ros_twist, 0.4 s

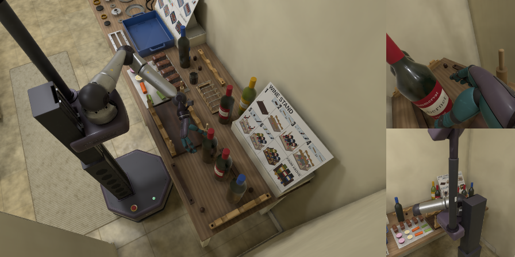R 418 -245 131, 45 -72 -53, -85 -53 0, 94, tips 15 -8 124, 21 99 126, 4 103 125, -13 103 122, -27 99 105. Base. Camera 165 -731 1255, 20 44 -87, 90 -45 -2

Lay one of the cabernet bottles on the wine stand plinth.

twist: {linear: {x: 0.057, y: -0.085, z: -0.027}, angular: {x: 0.00, y: -0.02, z: 0.00}}
gripper: {position: 0.094}
thumb: {thumb_x: 0.000, thumb_y: 0.000, thumb_z: 0.000}
index: {index_x: 0.000, index_y: 0.000, index_z: 0.000}
middle: {middle_x: 0.000, middle_y: 0.000, middle_z: 0.000}
ring: {ring_x: 0.000, ring_y: 0.000, ring_z: 0.000}
little: {little_x: 0.000, little_y: 0.000, little_z: 0.000}
cmd_vel: {linear: {x: 0.000, y: 0.000}, angular: {z: 0.000}}
